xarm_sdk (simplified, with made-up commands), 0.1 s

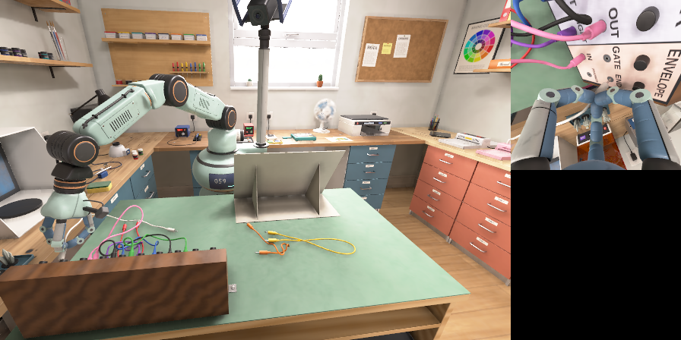R 629 -392 943, 21 -22 -95, 67 -68 31, 1, tips 0 -9 133, 5 3 130, -8 6 133. Base. Camera 1140 12 1339, -92 13 -38, 13 99 1
arm.set_servo_cartesian([629.3, -391.8, 942.7, 162.1, 0.2, 44.4])
arm.set_gripper_position(8)
arm.move_thumb(0.0, -9.3, 133.1)
arm.move_index(5.4, 3.5, 130.4)
arm.move_middle(-8.2, 6.1, 133.4)
base.move(0.0, 0.0, 0.0)

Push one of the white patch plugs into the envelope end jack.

arm.set_servo_cartesian([630.7, -392.1, 942.1, 161.6, 0.2, 44.4])
arm.set_gripper_position(0)
arm.move_thumb(0.0, -5.2, 130.0)
arm.move_index(3.4, 2.5, 129.3)
arm.move_middle(-3.1, 1.2, 129.4)
